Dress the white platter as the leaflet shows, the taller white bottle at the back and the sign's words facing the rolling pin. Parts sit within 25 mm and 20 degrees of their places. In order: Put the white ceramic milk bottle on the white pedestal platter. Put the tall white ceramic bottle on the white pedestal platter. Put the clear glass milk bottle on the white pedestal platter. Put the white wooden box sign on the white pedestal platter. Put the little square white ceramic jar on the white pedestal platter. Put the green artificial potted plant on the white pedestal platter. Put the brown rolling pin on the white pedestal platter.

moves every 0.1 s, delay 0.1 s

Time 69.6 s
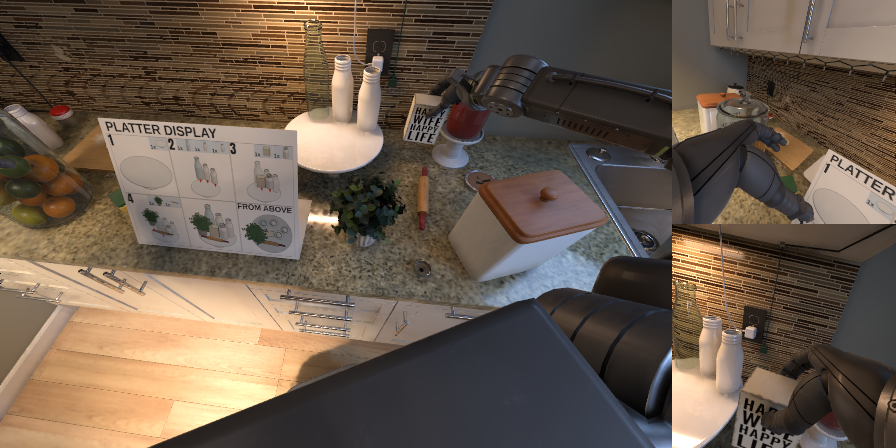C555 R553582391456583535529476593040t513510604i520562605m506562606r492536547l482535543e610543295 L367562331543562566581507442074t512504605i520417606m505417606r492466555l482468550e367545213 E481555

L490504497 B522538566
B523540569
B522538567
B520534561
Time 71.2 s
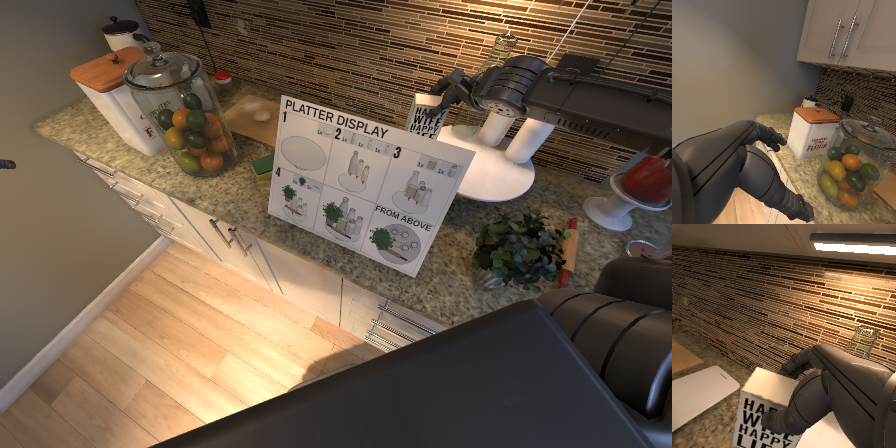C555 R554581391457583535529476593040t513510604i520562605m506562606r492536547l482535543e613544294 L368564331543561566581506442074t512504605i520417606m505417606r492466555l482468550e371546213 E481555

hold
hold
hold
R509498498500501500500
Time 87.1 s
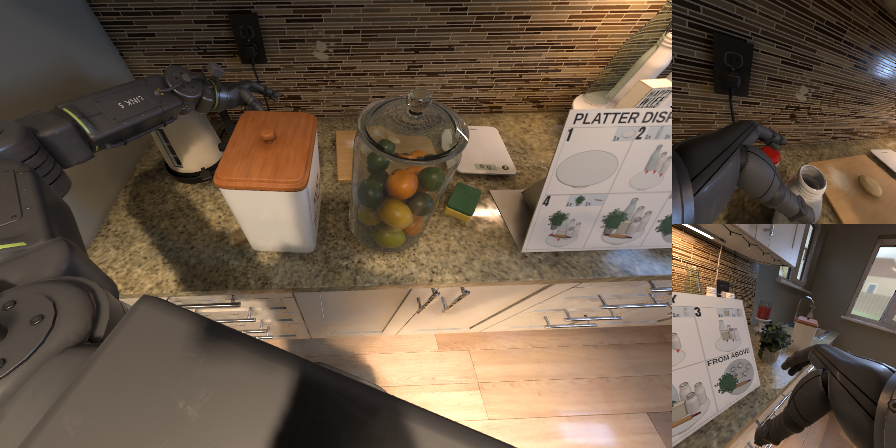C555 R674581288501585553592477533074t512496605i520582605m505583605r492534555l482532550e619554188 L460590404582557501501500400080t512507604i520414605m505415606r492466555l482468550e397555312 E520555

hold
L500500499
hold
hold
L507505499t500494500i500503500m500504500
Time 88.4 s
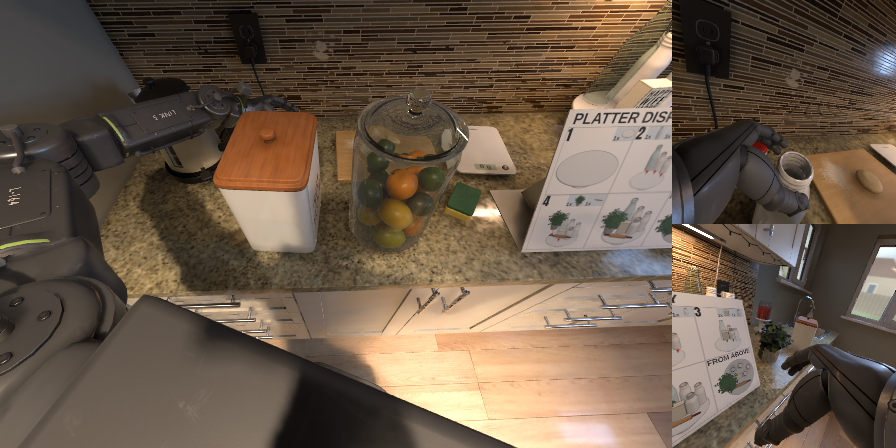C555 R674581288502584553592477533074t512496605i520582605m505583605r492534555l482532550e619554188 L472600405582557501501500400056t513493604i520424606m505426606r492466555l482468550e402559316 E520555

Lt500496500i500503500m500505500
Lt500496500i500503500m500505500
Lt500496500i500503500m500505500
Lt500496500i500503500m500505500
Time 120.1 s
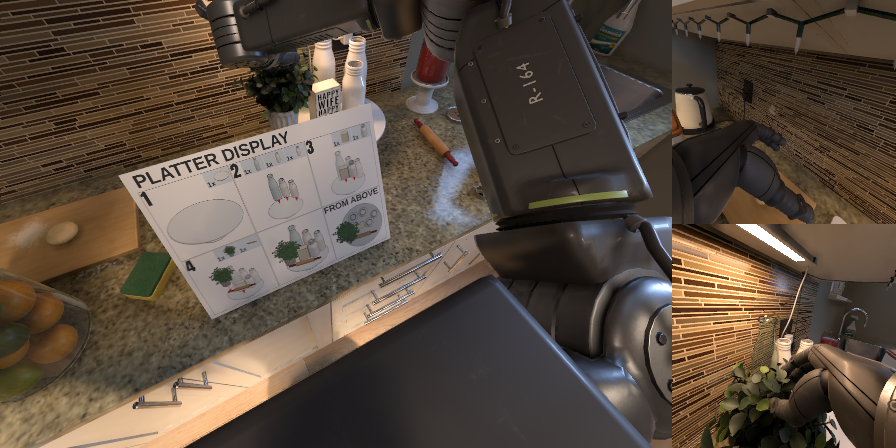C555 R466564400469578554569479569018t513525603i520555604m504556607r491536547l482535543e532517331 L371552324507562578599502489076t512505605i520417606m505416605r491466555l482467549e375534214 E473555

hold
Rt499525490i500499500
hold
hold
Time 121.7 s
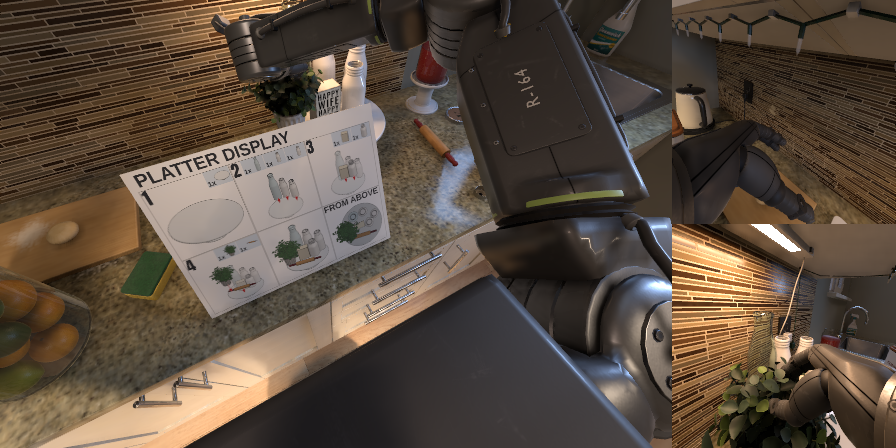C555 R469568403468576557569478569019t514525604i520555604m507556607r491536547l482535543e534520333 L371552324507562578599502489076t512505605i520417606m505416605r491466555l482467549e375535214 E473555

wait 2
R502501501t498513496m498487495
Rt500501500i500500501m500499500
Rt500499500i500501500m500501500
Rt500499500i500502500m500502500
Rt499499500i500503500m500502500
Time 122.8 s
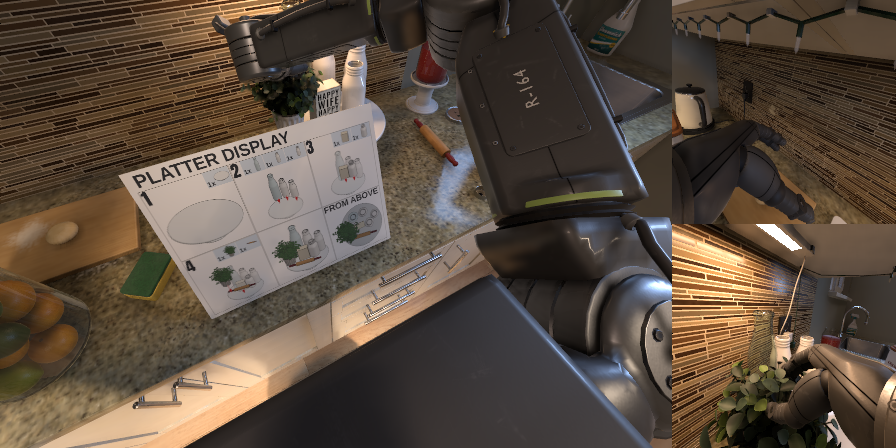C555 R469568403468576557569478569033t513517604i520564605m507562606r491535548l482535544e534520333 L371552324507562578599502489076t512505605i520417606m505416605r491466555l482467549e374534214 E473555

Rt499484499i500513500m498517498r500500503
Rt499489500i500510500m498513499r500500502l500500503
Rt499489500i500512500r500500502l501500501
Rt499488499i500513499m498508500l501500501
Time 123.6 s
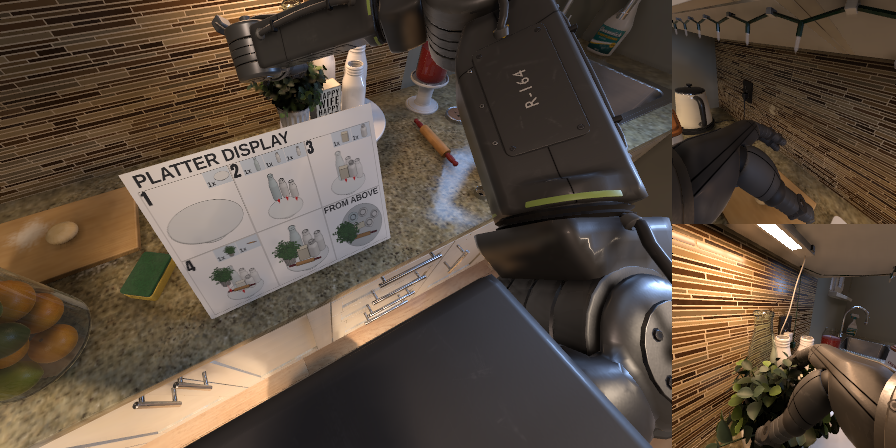C555 R469568403468576557569478569071t512498604i520583605m505581605r492534555l482533550e534520333 L371552324507562578599502489076t512505605i520417606m505416605r491466555l482467549e375534214 E473555

Ri500495500m501496500
Rt500504500i500499500
Rt501516500i500493501m500493500r500500499l500500499
Rt502527498i499487501m500488499r500500497l501500498
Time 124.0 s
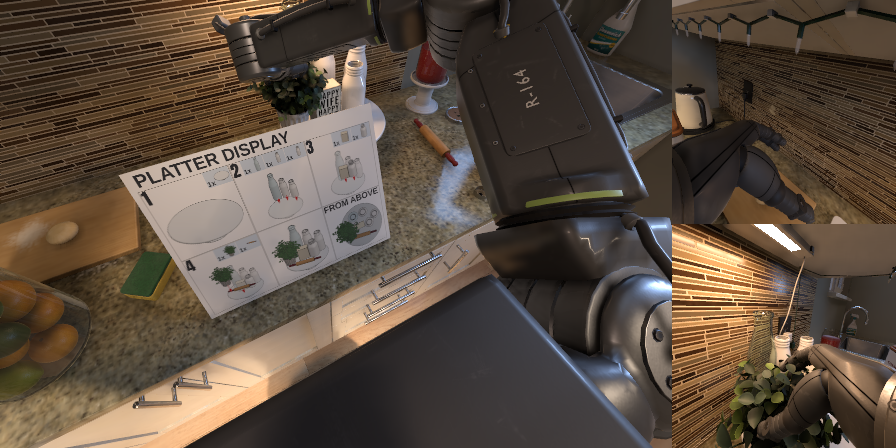C555 R469568403468576557569478569062t512503605i520578605m505576605r492534555l482533550e534520333 L371552324507562578599502489076t512505605i520417606m505416605r491466555l482467549e374534214 E473555

Ri499488500
R502498499t500513497i500491499m500491499l501500498
R502497499i500492499m500492500r500500498l501500498
R502495498t500503499r500500498l500500498
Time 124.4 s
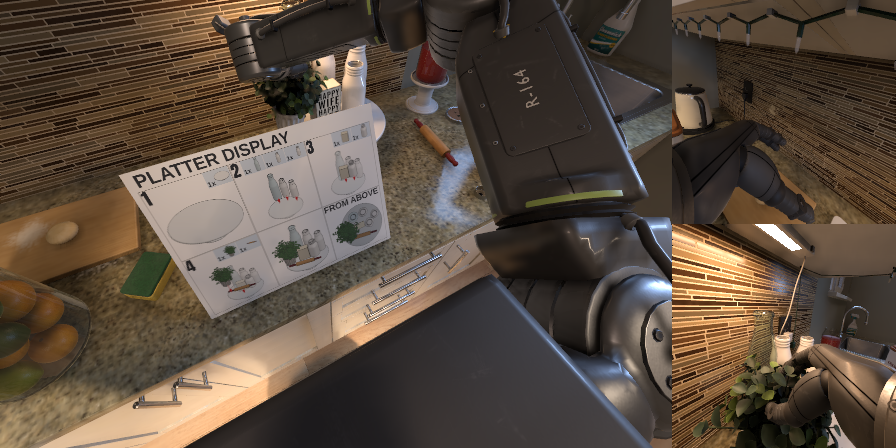C555 R469568403468576557569478569029t513523603i519565606m505564604r492534552l483533547e534520333 L371552324507562578599502489076t512505605i520417606m505416605r491466555l482467549e375534214 E473555

R502492498t500483501i501505500m500507501r500501503l500500502
R503489498t500475501i501513500m500516501
R503486497t501472499i501514500m500517500l500499502e500492497
R503484497t500486500i500509500r500500502l500500502
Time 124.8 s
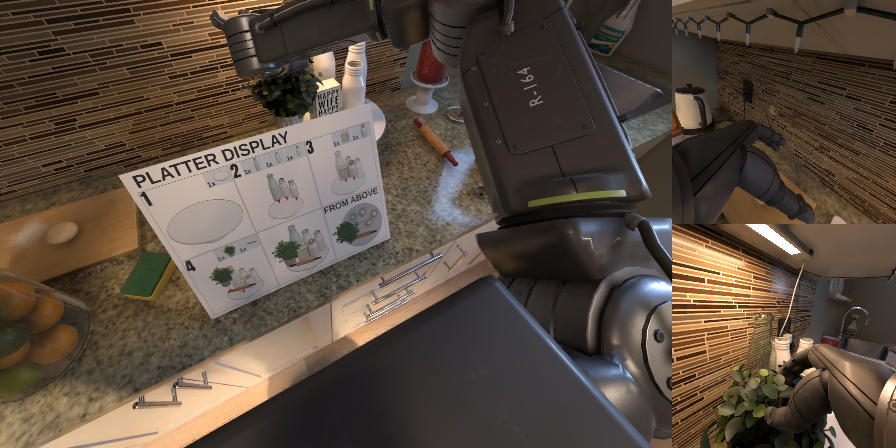C555 R470566402468576557569478569053t513506604i520571606m505571605r492534554l482533549e535518332 L371552324507562578599502489076t512505605i520417606m505416605r491466555l482467549e375534214 E473555

R503481497t500499500m500506500
R508481494t500506501m500501500
R517483488500498501500m500499501
R529487482500496503500m500498500
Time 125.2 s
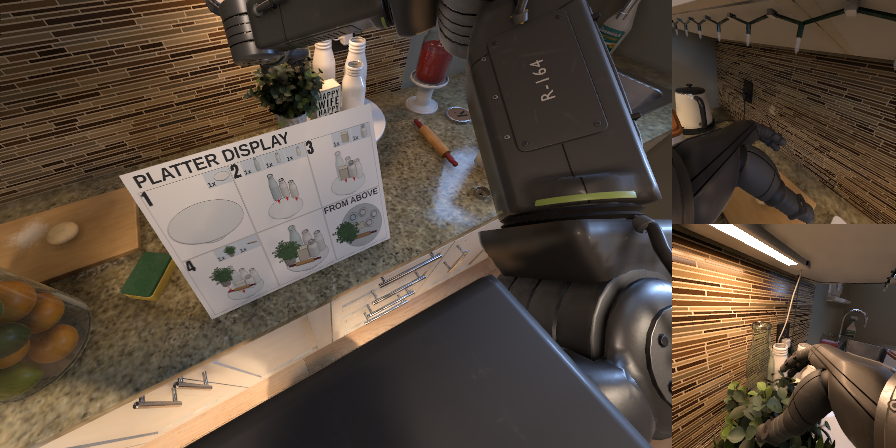C555 R471560401468576557569478569065t513500604i520577606m505579605r492534556l482533550e538515331 L371553324507562578599502489076t512505605i520417606m505416605r491466555l482467549e375535214 E473555

R542491478500494505500t500501500e555490494
R554496479500493507500e569497492
R563502483499491509500e580506488
R566510490499490510500e586525488
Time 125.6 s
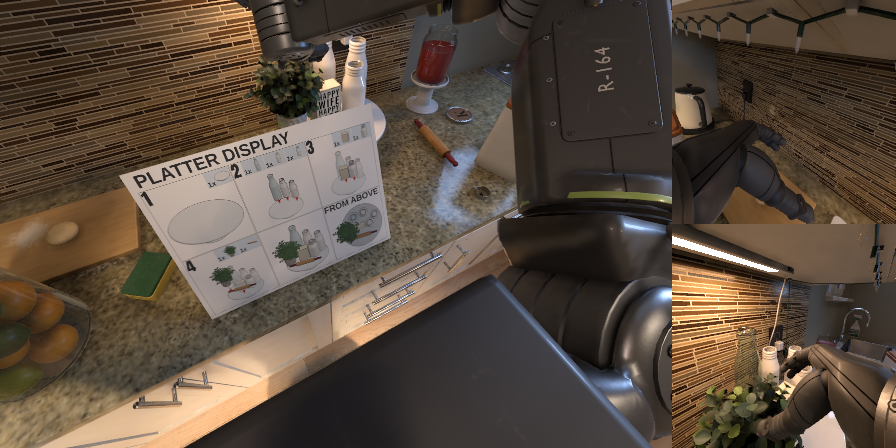C555 R484557395460573555565481573062t513502605i520577606m505577605r492534556l482533550e560513328 L371552324507562578599502489076t512505605i520417606m505416605r491466555l482467549e374535214 E473555

R566517499498490510500e586545487
R565522509498491510500e578559485
R564526516497493509500e565557481
R562528521496497507500
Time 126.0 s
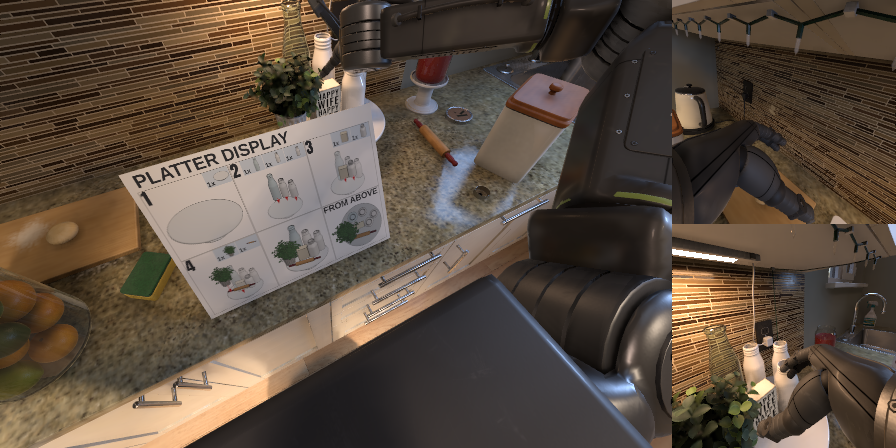C555 R507564396444568547558491581062t513502605i520577606m505577605r492534556l482533550e586529323 L371552324507562578599502489076t512505605i520417606m505416605r491466555l482467549e374534214 E473555

R560530522495500505500
R558531522494503503500
R556532522493507502500
R555533522492510499500
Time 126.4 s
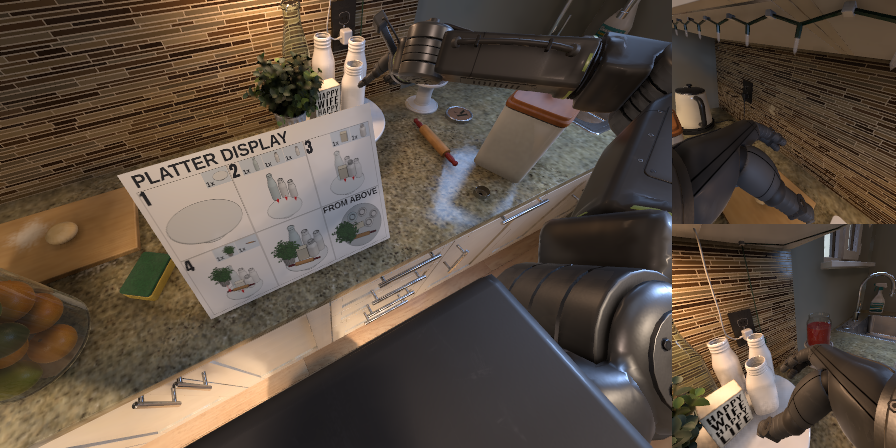C555 R524573402441568544559499581062t513502605i520577606m505577605r492534556l482533550e596539317 L371552324507562578599502489076t512505605i520417606m505416605r491466555l482467549e374534214 E473555

R555534520491514497500
R554534517490516494500
R551533514489518493500
R549532511489519491500
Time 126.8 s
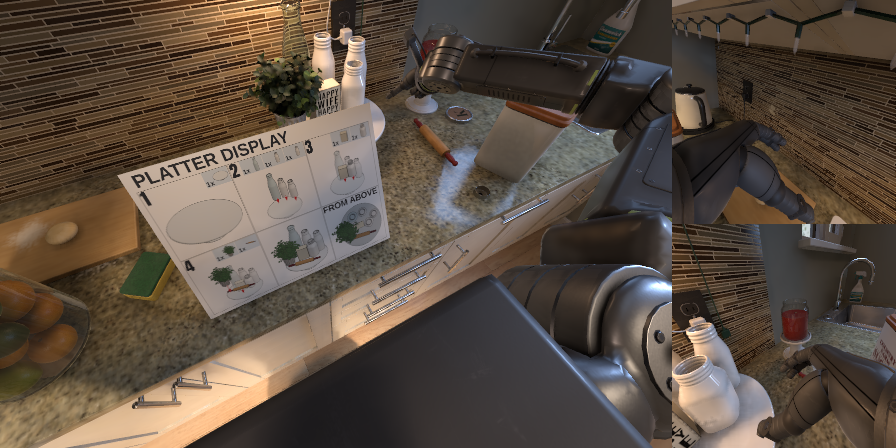C555 R543584409450575544570505571062t513502605i520577606m505577605r492534556l482533550e598542317 L371552324507562578599503489076t512505605i520417606m505416605r491466555l482467549e374534214 E473555

R547531509489520491500
R546531506489520490500
R545532505490519490500
R543531503491517491500
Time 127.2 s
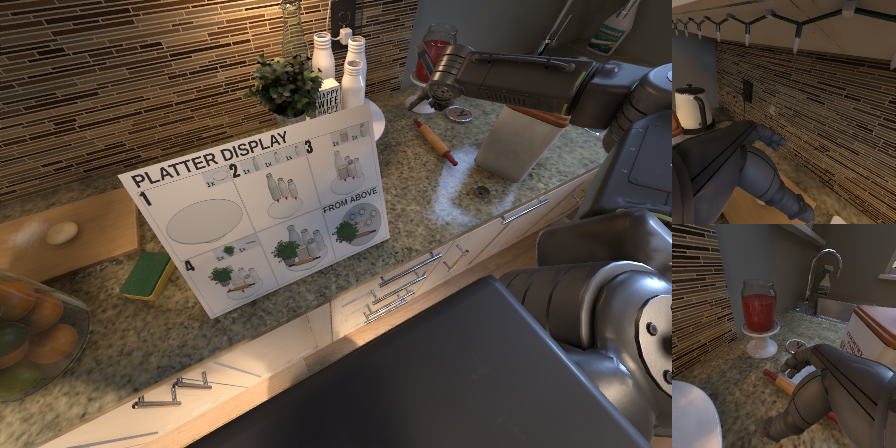C555 R561597413470585543586505551062t513502605i520577606m505577605r492534556l482533550e595543319 L371552324507562578599503489076t512505605i520417606m505416605r491466555l482467549e374534214 E473555

R540530502492515492500
R535527502494512493500
R531525502495510494500
R524524503e492512508
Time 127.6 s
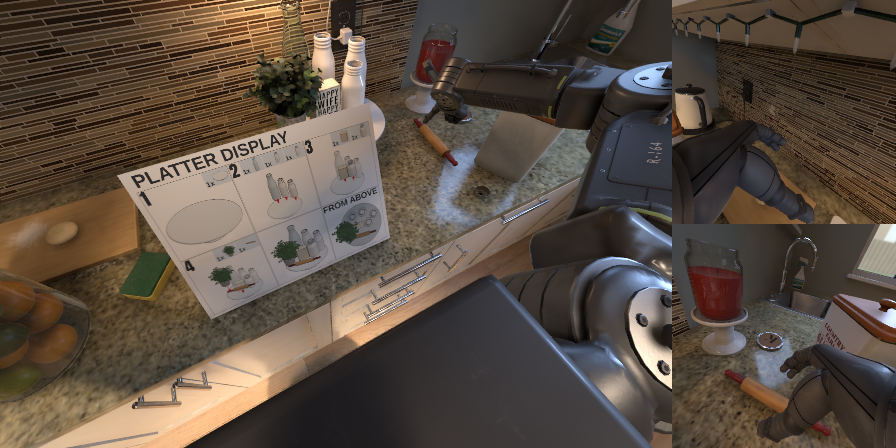C555 R574607414483591539593501537062t513502605i520577606m505577605r492534556l482533550e591545322 L371552324507562578599503489076t512505605i520417606m505416605r491466555l482467549e374534214 E473555

R516523504499504498500e492513507
R509518503e494512506
R504511502
R501504500500500500500
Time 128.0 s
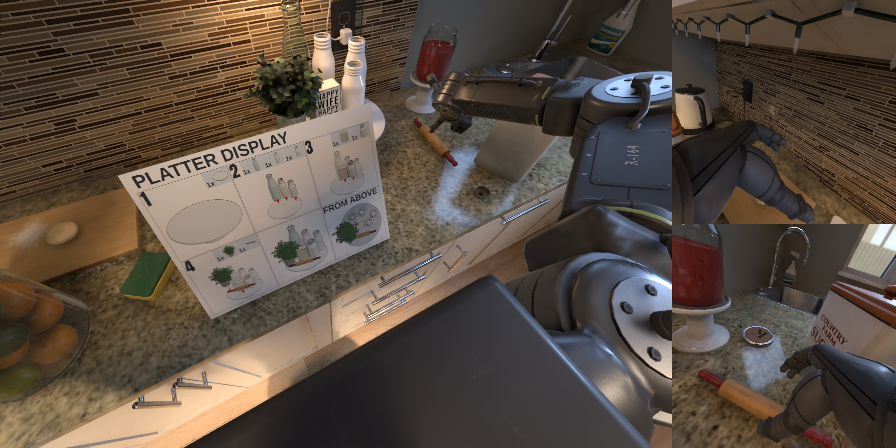C555 R578614415486591538594500534062t513502605i520577606m505577605r492534556l482533550e590548324 L371552324507562578599503489076t512505605i520417606m505416605r491466555l482467549e374534214 E473555

hold
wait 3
R499498499
R498498499
hold
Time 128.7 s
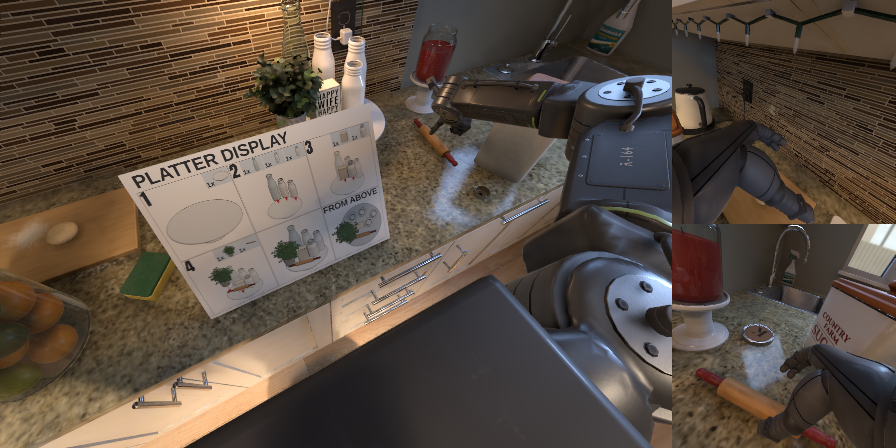C555 R578614415486591538594500534062t513502605i520577606m505577605r492534556l482533550e589549324 L371552324507562578599503489076t512505605i520417606m505416605r491466555l482467549e374534214 E473555

hold
hold
hold
R499508502t500505500i500496500m500495500
R499517505
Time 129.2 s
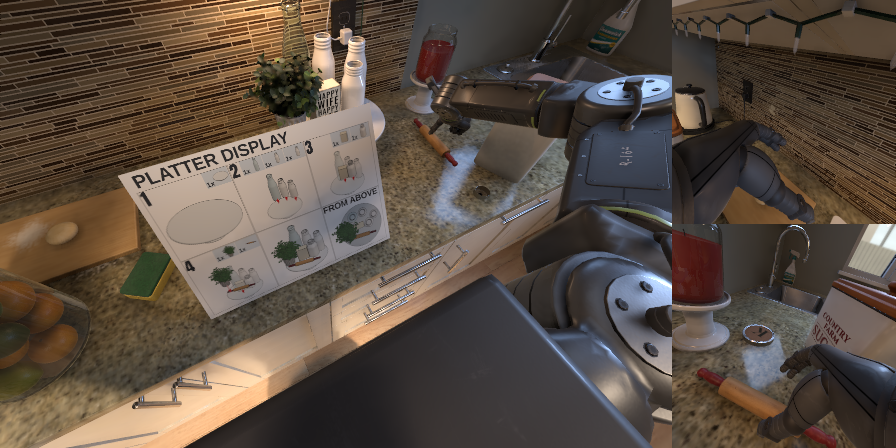C555 R578615415486591538594500534061t513503605i520576606m505576605r492534556l482533550e589549324 L371552324507562578599503489076t512505605i520417606m505416605r491466555l482467549e374534214 E473555

R498523507t500505500i500496500m500495500
R498523508t500504500i500496500m500495500
R498521507t500504500i500496500m500495500
R498518506t500504500i500496500m500495500
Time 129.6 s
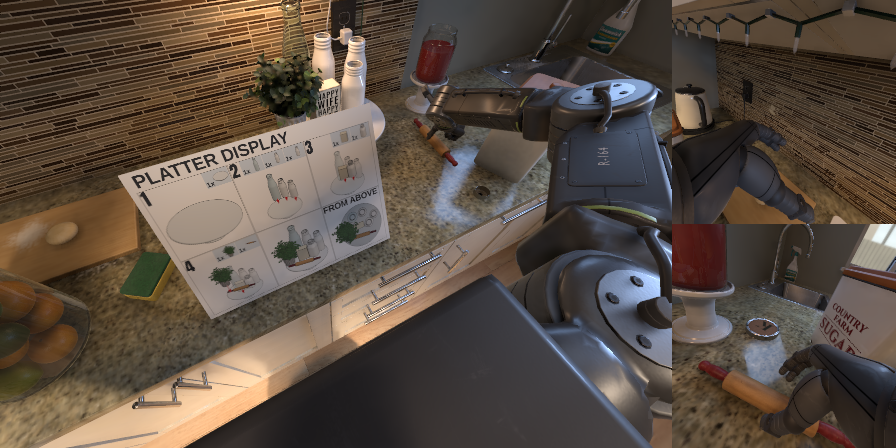C555 R577623419486591538594500534047t513509605i520570606m505568605r492534556l482533550e584552327 L371552324507562578599503489076t512505605i520417606m505416605r491466555l482467549e374534214 E473555

R498514505t500504500i500495500m500495500
R498511503t500504500i500495500m500495500
R499507502t500504500i500495500m500495500
Rt500504500i500495500m500495500
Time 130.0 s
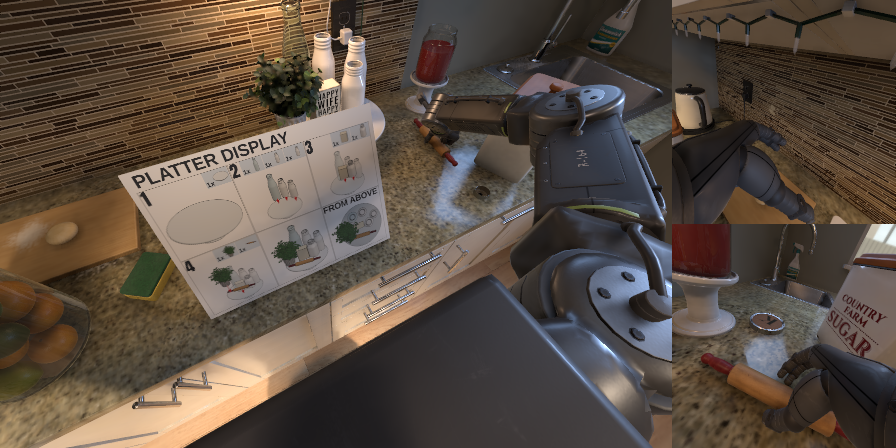C555 R577627420486591538594500534037t513514605i520564606m505562605r492534556l482533550e581555329 L371552324507562578599503489076t512505605i520417606m505416605r491466555l482467549e374534214 E473555

Rt500504500i500495500m500495500
Rt499504500i500494500m500495500
Rt499504500i500494500m500495500
Rt500505500i500494500m500495500
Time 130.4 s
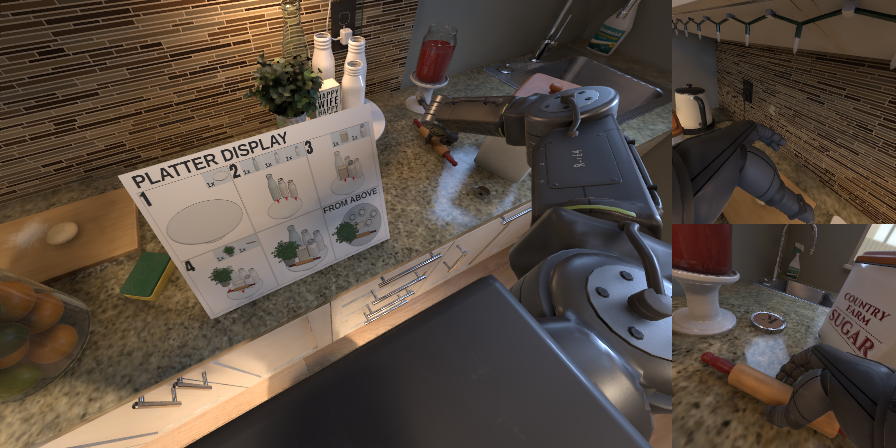C555 R577627420486591538594500534027t512517605i520557606m505557606r492534556l482533550e581555329 L371552324507562578599503489076t512505605i520417606m505416605r491466555l482467549e374534214 E473555

Rt500500499i500494500m500499500
Rt500506499i500497499m500497499
Rt501515497i499494498m500494498r500500498l500500498
Rt502523494i498492497m500491496
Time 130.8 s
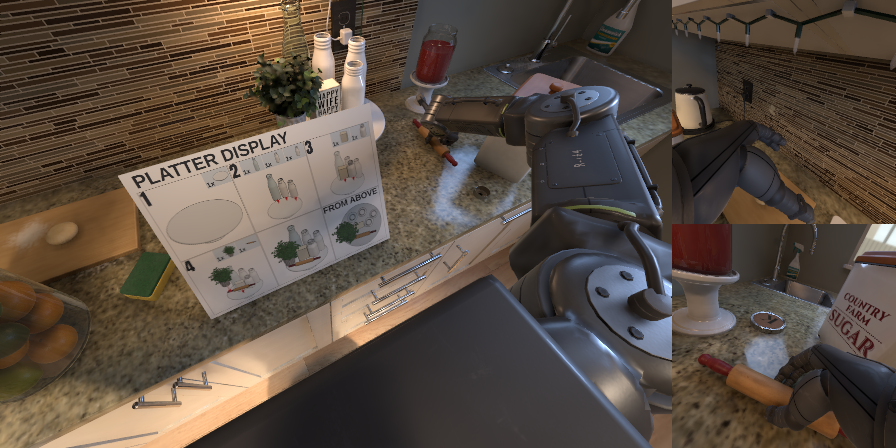C555 R577627420486591538594500534025t512518604i520556606m505555605r492534555l482533550e580555329 L371552324507562578599503489076t512505605i520417606m505416605r491466555l482467549e374534214 E473555

Rt502522494i498490497r500500497l501500498
R500497498t502522494i499488497m499489496l501500498
R500495498r500500498
R500491498r500500498l500500498
R500487499t503522493r500500498l500500498
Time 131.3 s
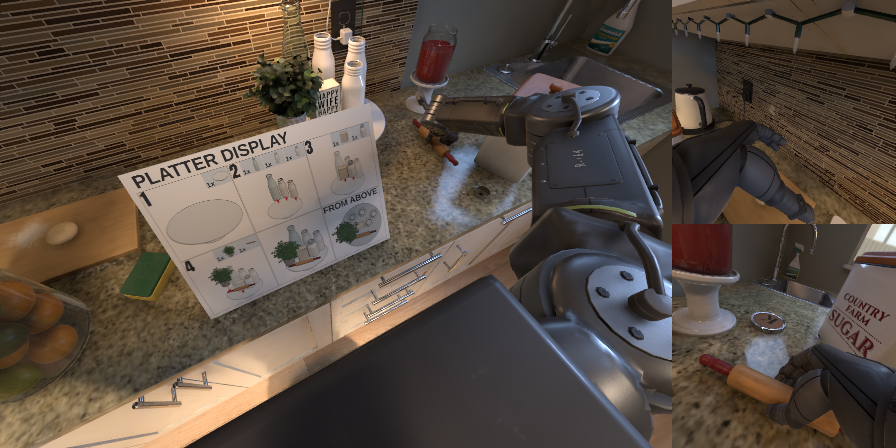C555 R577627420486591538594500534024t512519605i520555606m505555605r492534552l483533547e581555329 L371552324507562578599503489076t512505605i520417606m505416605r491466555l482467549e374534214 E473555

R500483499
R500479499i498489496r500500498l500501498
R500479499
R500480498e503490499
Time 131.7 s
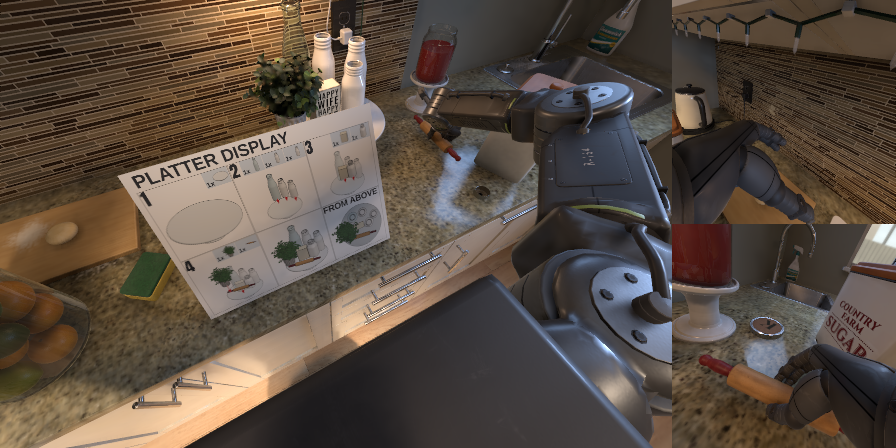C555 R577621420486591538594500534023t513519604i520555606m505555605r492534550l482534545e583552328 L371552324507562578599503489076t512505605i520417606m505416605r491466555l482467549e374534214 E473555

R500486498r500501498l500501499
hold
hold
hold
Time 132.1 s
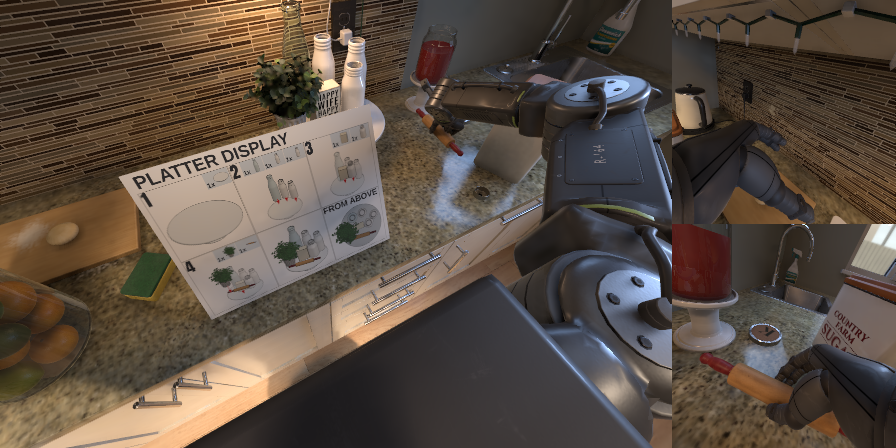C555 R577618420486591538594500534023t513519604i520556605m505555605r492535548l482535543e584551328 L371553324507562578599503489076t512505605i520417606m505416605r491466555l482467549e374535214 E473555

R495489493500498500500r499501499
R490479486500495500500
R484470477501489500500
R481467470500484500500
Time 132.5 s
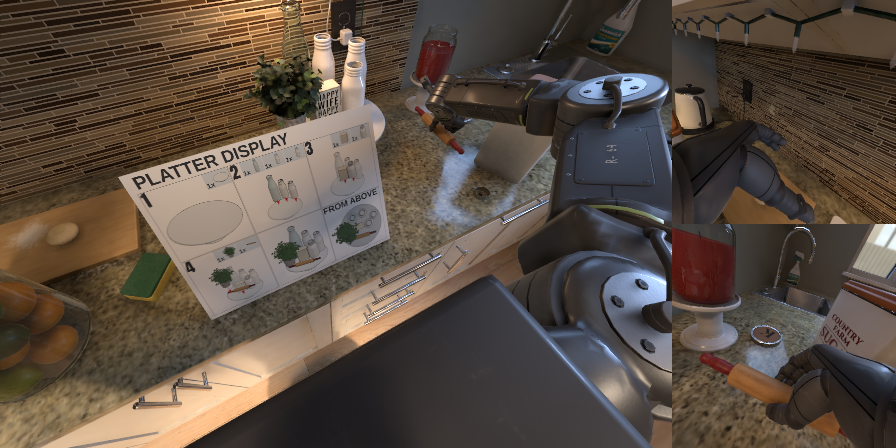C555 R574613417484591537592500539023t513519604i520556605m505555605r491536547l482535543e588549325 L371553324507562578599503489076t512505605i520417606m505416605r491466555l482467549e374535214 E473555

R478468469500479500500
R478470471500477500500
R478473475500475500500
R478475479500475500500
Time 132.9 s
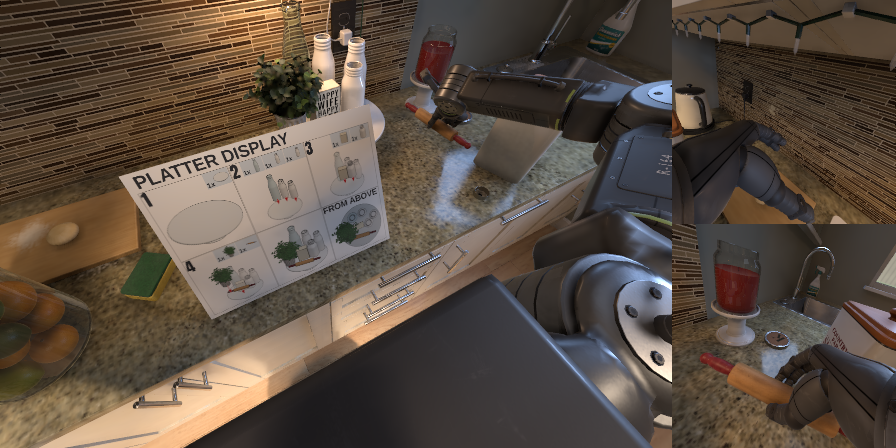C555 R566603408476591533580499560023t513519604i520556605m505555605r491536547l482535543e598547316 L371553324507562578599503489076t512505605i520417606m505416605r491466555l482467549e374535214 E473555

R477476482500475500500
R475477486500475500500
R474479489500475500500
R472480493500475500500
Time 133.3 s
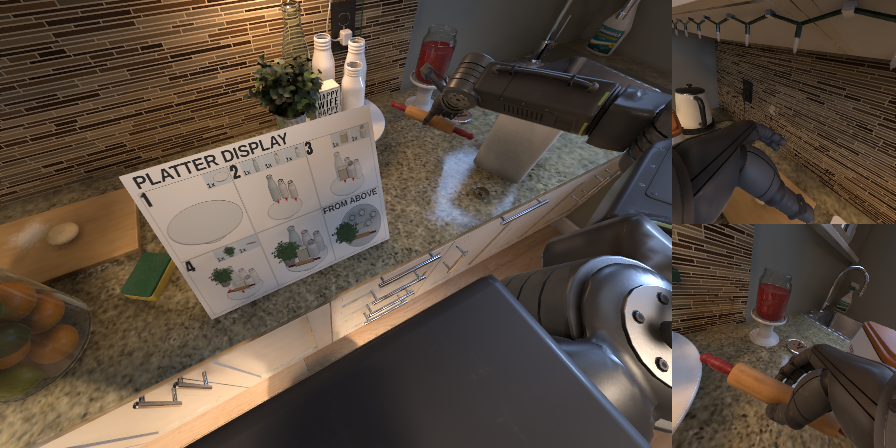C555 R557595402467592523557499582023t513519604i520556605m505555605r491536547l482535543e603547311 L371553324507562578599503489076t512505605i520417606m505416605r491466555l482467549e374535214 E473555

R471484495500475500500
R469487498500475500500
R467491499499475500500
R466494500500476500500
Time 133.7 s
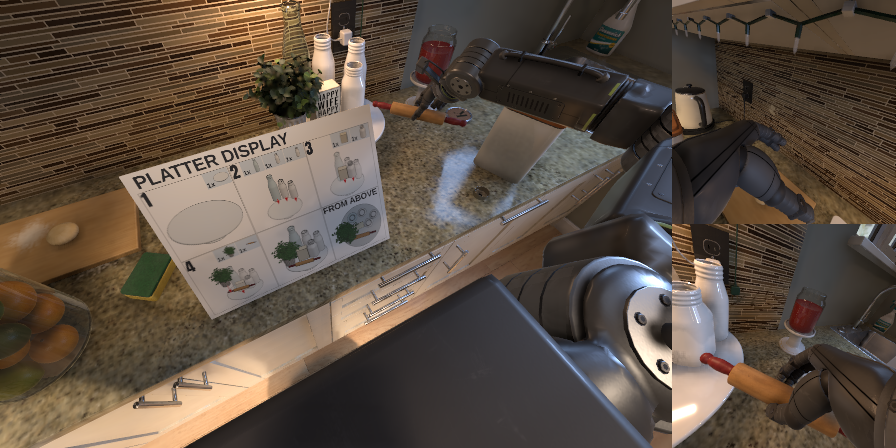C555 R546591402463592512531500595023t513519604i520556605m505555605r491536547l482535543e602546312 L371553324507562578599503489076t512505605i520417606m505416605r491466555l482467549e374535214 E473555

R464497500500476501500e486493514
R463501500500476501500e485493515
R461503500500475500500e482494517
R459506499500475500500e479495519
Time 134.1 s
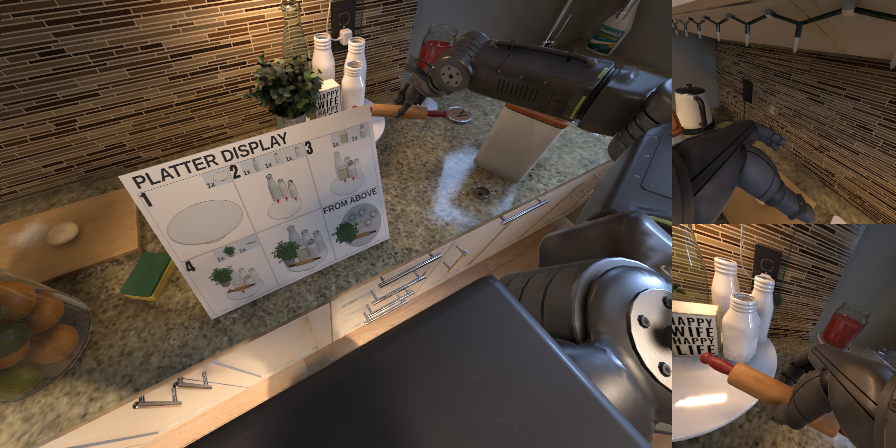C555 R535591402460592503507500600023t513519604i520556605m505555605r491536547l482535543e597544317 L371553324507562578599503489076t512505605i520417606m505416605r491466555l482467549e374535214 E473555

R457509499500476500500e476498521
R455511499500478500500e473499522
R456513499501481500500e472499521
R459513498501484500500e473501519
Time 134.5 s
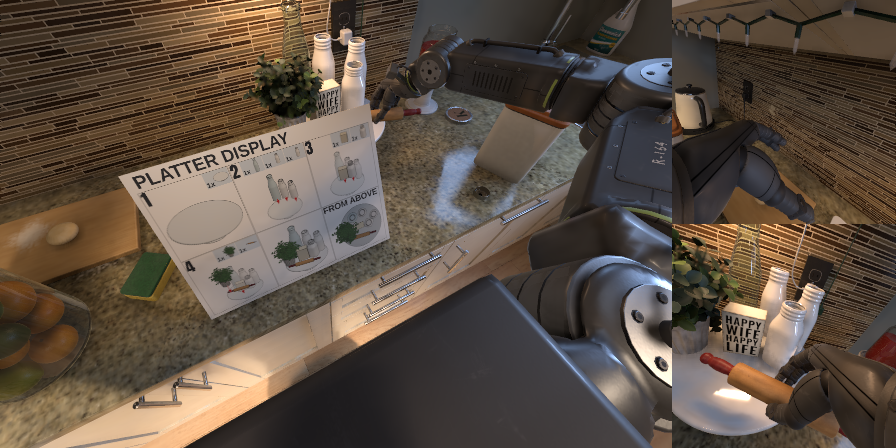C555 R521595402461592492480500598023t513519604i520556605m505555605r491536547l482535543e589543324 L371553324507562578599503489076t512505605i520417606m505416605r491466555l482467549e374535214 E473555

R464513497500488500500
R470511497500491501500t501522494l500500499
R477511498
R484510498500497501500
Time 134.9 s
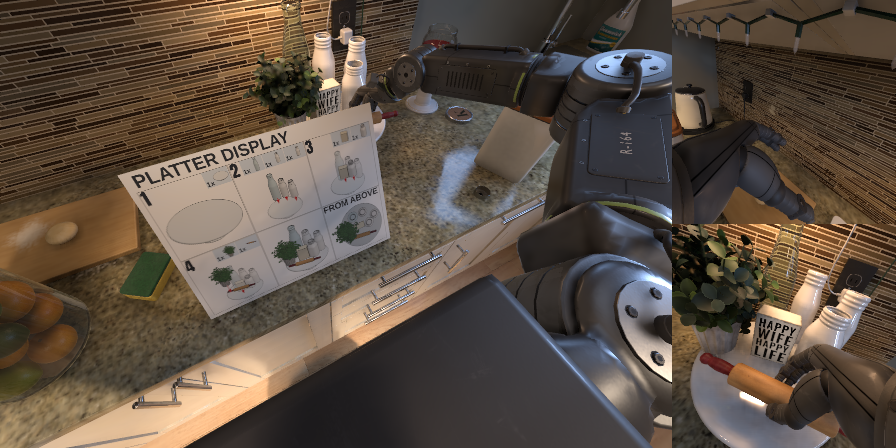C555 R510599401462592487469500595024t512519604i520555605m505555605r491536547l482535543e583544328 L371552324507562578599502489076t512505605i520417606m505416605r491466555l482467549e374534214 E473555

R491507498
hold
hold
hold
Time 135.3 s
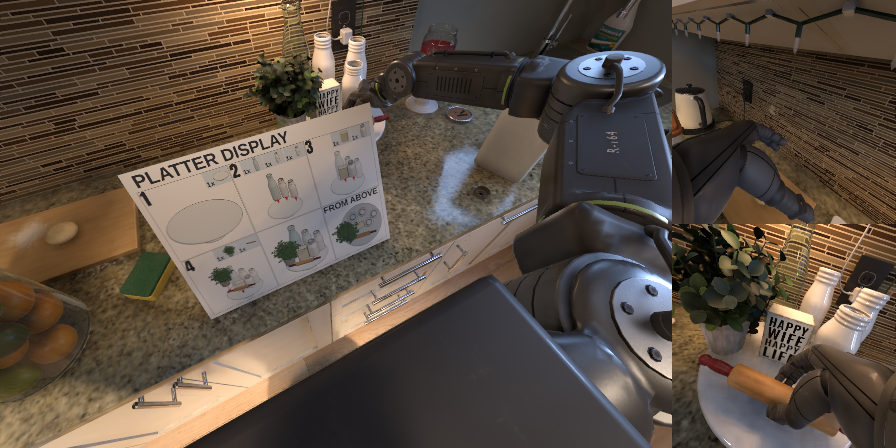C555 R507601401462592487468500595024t512519605i520555605m505555605r491536547l482535542e581545329 L371552324507562578599503489076t512505605i520417606m505416605r491466555l482467549e374534214 E473555

hold
R496500502
R492501504501501499500
R488503506
R488505506t503522493m500489495
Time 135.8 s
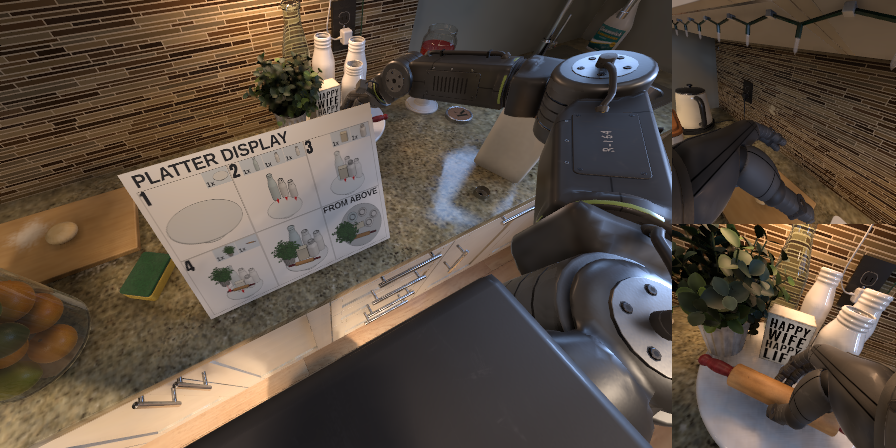C555 R505602403463592488468500595024t512519605i520555605m505555605r491536547l482535542e578545331 L371552324507562578599503489076t512505605i520417606m505416605r491466555l482467549e374534214 E473555

R489507505500501500500
R491508504
R495509502
R498508500
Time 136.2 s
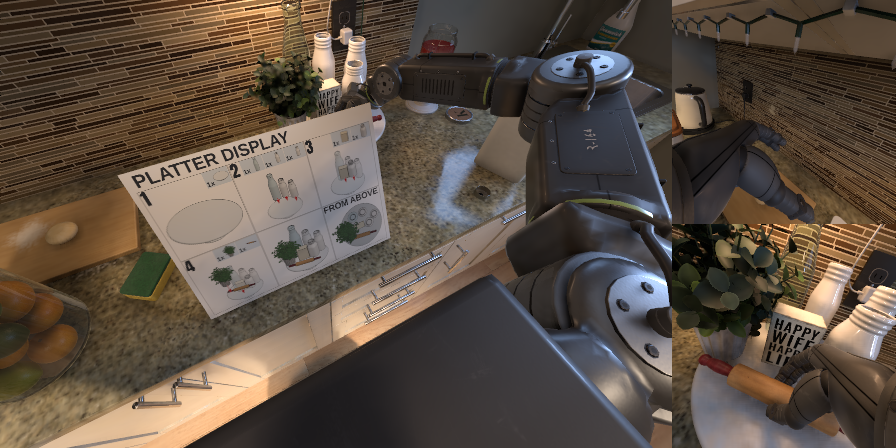C555 R502605404462592487469500595023t512519604i520555605m506555605r491536547l482535542e575546333 L371552324507562578599502489076t512505605i520417606m505416605r491466555l482467549e374534214 E473555

R500505499
hold
hold
hold
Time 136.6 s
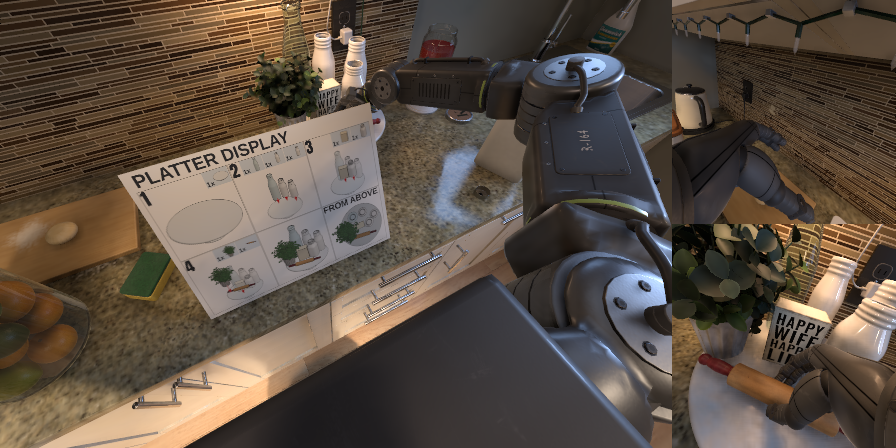C555 R502606404462592488469500595023t512519604i520555605m506555605r491536547l482535542e574547333 L371552324507562578599503489076t512505605i520417606m505416605r491466555l482467549e374534214 E473555

Rt503517496i499492498m499492497
Rt501506499i500497499m500497499
R500499499t500499500i500501500m500501500
Rt499499500i500501500m500501500
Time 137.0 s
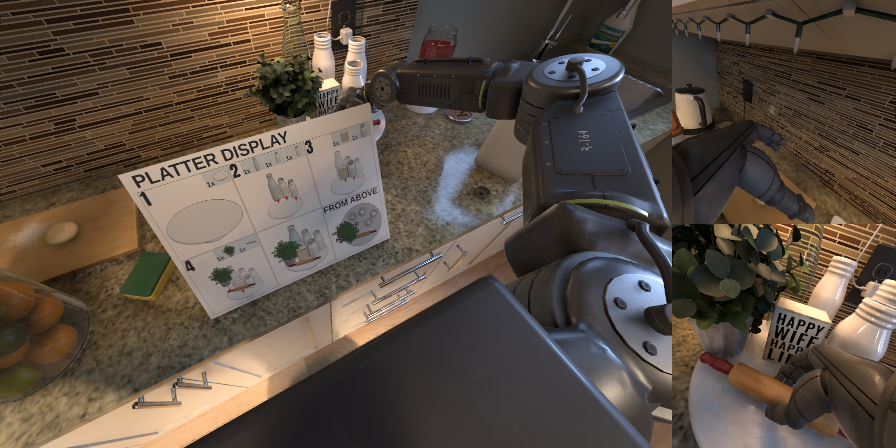C555 R502606404462592488469500595026t513518605i520556605m506556605r491536547l482535542e574547333 L371552324507562578599502489076t512505605i520417606m505416605r491466555l482467549e374534214 E473555

Rt499499500i500502500m500502500
Rt500498500i500502500m500502500
Rt500495500i500506500m500507500r500499501l500500501
Rt500493500i500510500m500510500r500498503l500499503
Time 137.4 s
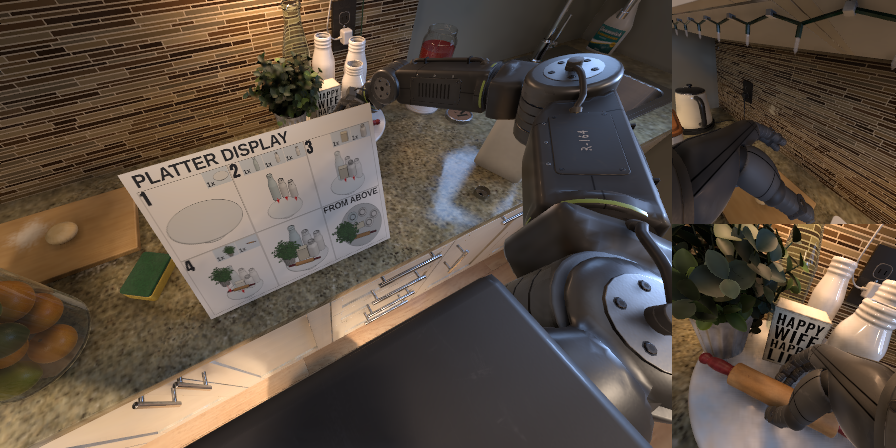C555 R502606404462592488469500595035t512514605i520561605m506561606r491535547l481535543e574547333 L371552324507562578599502489076t512505605i520417606m505416605r491466555l482467549e374534214 E473555

Rt500495500r500499505l501498505
Rt500498500l501499503
Rr500500502
Rr500500502l500500501
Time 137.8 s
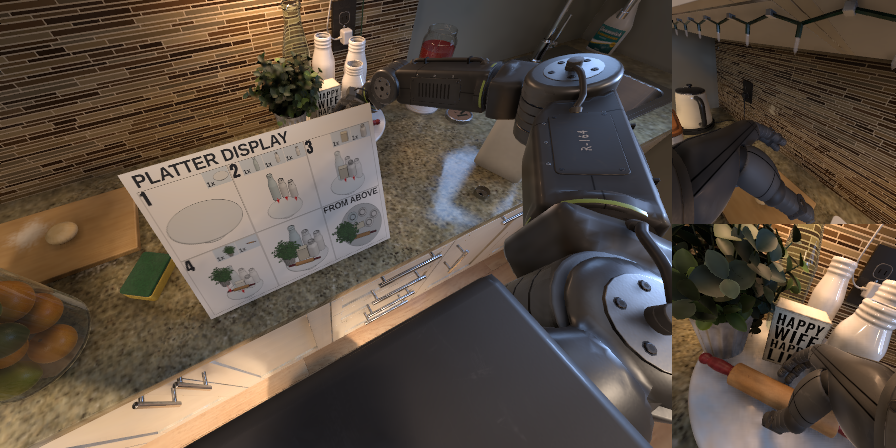C555 R502606404462592488469500595045t512510605i520568605m506567606r491534552l482533547e574547333 L371552324507562578599502489076t512505605i520417606m505416605r491466555l482467549e374534214 E473555

R501498499
R504492499l500500501
R507485499r500500502l500500501
R512475497l500500501
R518468494l501500501
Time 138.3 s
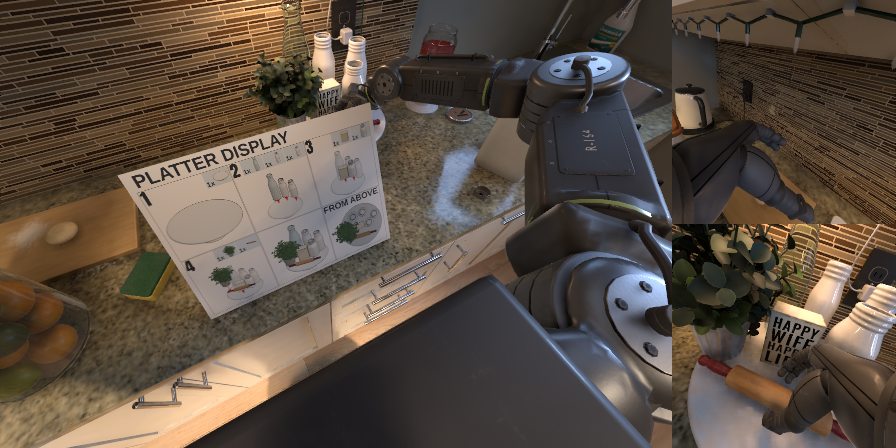C555 R504602404462592488469500595045t512510605i520568605m506567606r491534554l482533548e576545332 L371552324507562578599502489076t512505605i520417606m505416605r491466555l482467549e374534214 E473555

R529467487500501502500r500500501l501500501e528489485
R540470479499501504500e540493476
R551479472498502506500l500500501e548499468
R559488469497501507500
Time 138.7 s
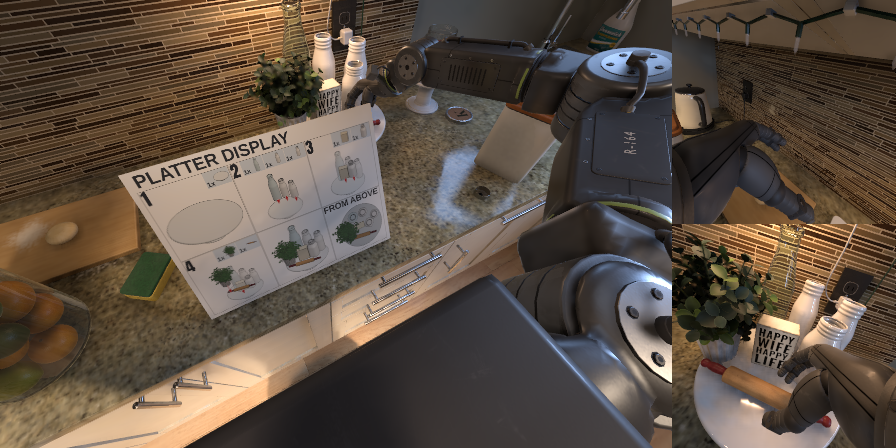C555 R515593399459590488471499596045t512510605i520568605m506568606r491534555l482533549e589543325 L371552324507562578599502489076t512505605i520417606m505416605r491466555l482467549e374534214 E473555

R563496468497501506500
R564500468
R561502470499500501500
R558503472500499498500
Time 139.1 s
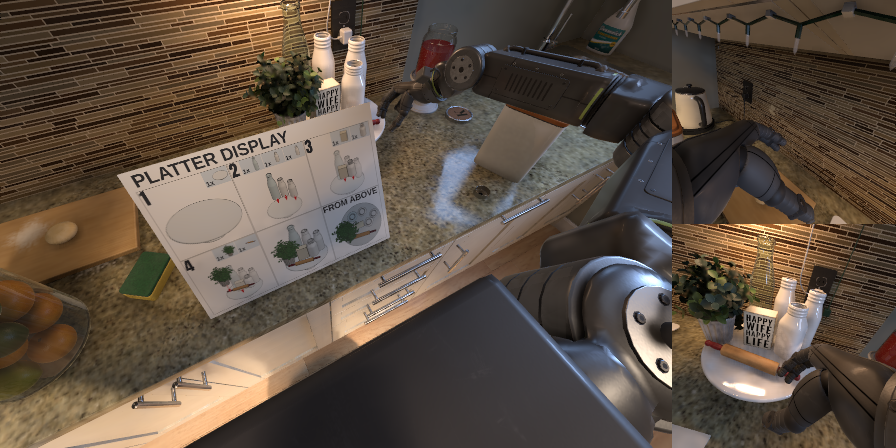C555 R535591389454588487472499596045t512510605i520568605m506568606r491534555l482533550e604547310 L371552324507562578599503489076t512505605i520417606m505416605r491466555l482467549e374534214 E473555

R553503474500499496500
R548503476501498495500
R542503478501498495500
R537503480501498495500
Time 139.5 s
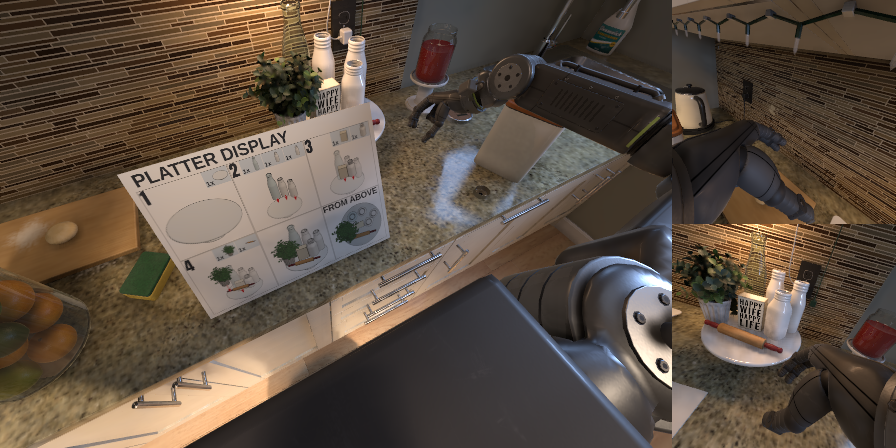C555 R552592381458590488470499596045t512510605i520568605m506568606r491534555l482533550e612551298 L371552324507562578599503489076t512505605i520417606m505416605r491466555l482467549e374534214 E473555

R532503482501499496500
R526502485501499497500
R517500490
hold
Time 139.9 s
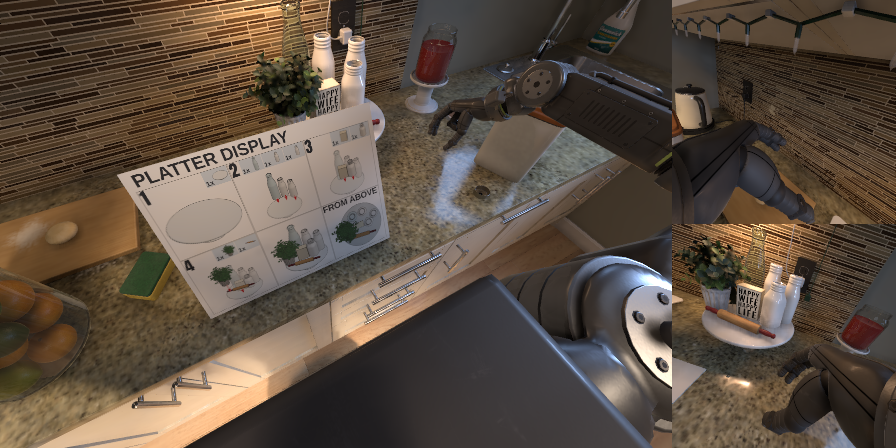C555 R561593377462592489469499595045t512510605i520568605m506568606r491534555l482533550e615553291 L371552324507562578599503489076t512505605i520417606m505416605r491466555l482467549e374534215 E473555

hold
hold
hold
hold
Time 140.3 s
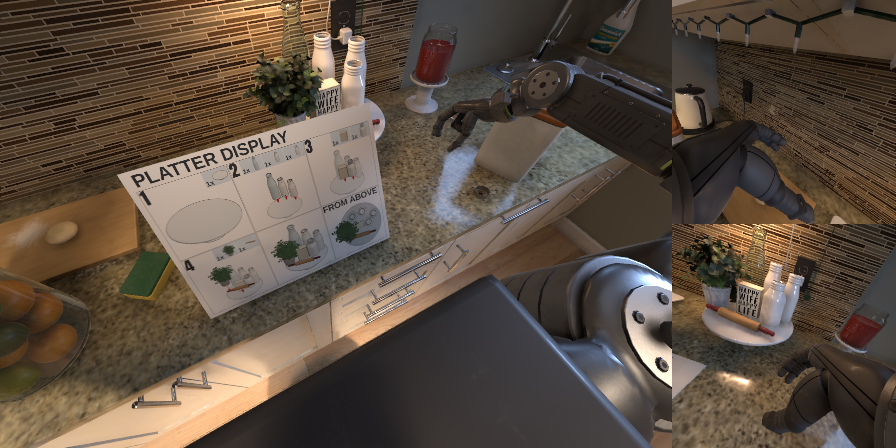C555 R562593376462592488469499595045t512510605i520568605m506568606r491534555l482533550e615553290 L371552324507562578599503489076t512505605i520417606m505416605r491466555l482467549e374534214 E473555

hold
hold
hold
hold
